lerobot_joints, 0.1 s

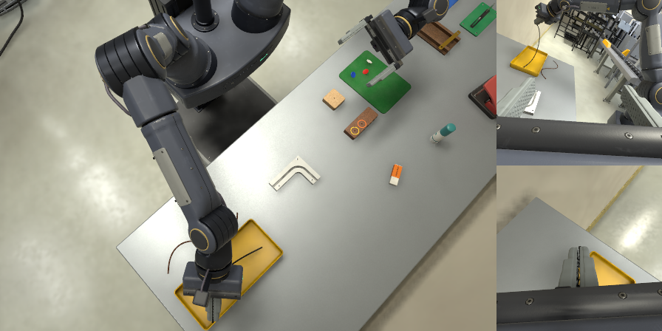R joints 13 34 -10 71 126 -34 58, 629 -538 1040, 47 -52 -71, -74 -67 0, 2. L joints 8 32 -3 96 62 88 72, 457 83 1114, -10 -99 -7, -93 6 37, 110. Torso joints 517. Camera 621 -423 1814, -22 20 -96, 69 72 -1
{"right_j1.pos": 13.1, "right_j2.pos": 34.1, "right_j3.pos": -10.2, "right_j4.pos": 71.4, "right_j5.pos": 125.7, "right_j6.pos": -34.5, "right_j7.pos": 58.0, "right_grip.pos": 1, "left_j1.pos": 7.9, "left_j2.pos": 31.8, "left_j3.pos": -3.3, "left_j4.pos": 96.3, "left_j5.pos": 62.5, "left_j6.pos": 88.5, "left_j7.pos": 72.2, "left_grip.pos": 100, "t1.pos": 517.0}

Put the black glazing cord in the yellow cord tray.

{"right_j1.pos": 12.1, "right_j2.pos": 38.6, "right_j3.pos": -15.9, "right_j4.pos": 70.8, "right_j5.pos": 123.4, "right_j6.pos": -34.1, "right_j7.pos": 68.6, "right_grip.pos": 0, "left_j1.pos": 7.9, "left_j2.pos": 31.8, "left_j3.pos": -3.3, "left_j4.pos": 96.3, "left_j5.pos": 62.5, "left_j6.pos": 88.5, "left_j7.pos": 72.3, "left_grip.pos": 100, "t1.pos": 516.1}
